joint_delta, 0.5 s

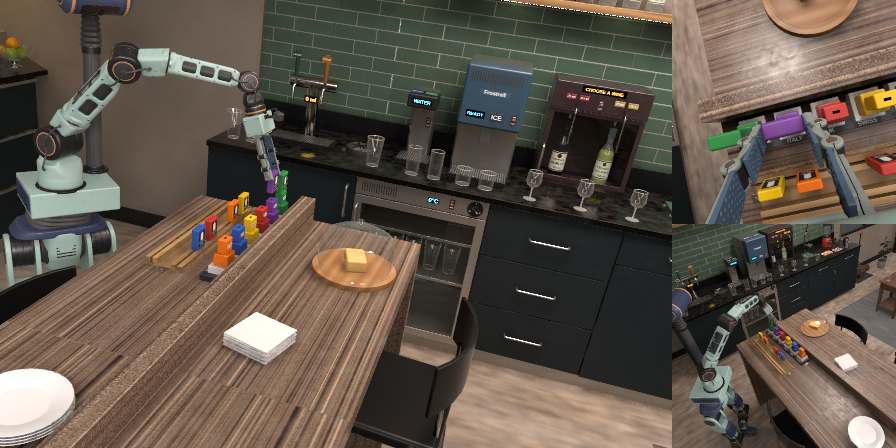R joints -34 36 38 70 -33 63 34, 423 534 211, 27 22 -94, 63 -78 -1, 49. Torso joints 451. Base. Camera 2030 -442 842, -73 57 -39, 57 81 12

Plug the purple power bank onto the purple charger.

R501504496512497484503491 B500500500
